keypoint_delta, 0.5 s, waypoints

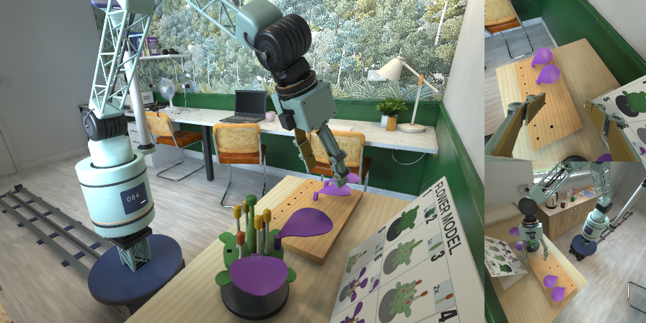R 209 275 604, 37 91 18, 40 2 -92, 106. Camera 493, -2 37 93, 100 4 0

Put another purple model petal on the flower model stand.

R568575633538499484471502465
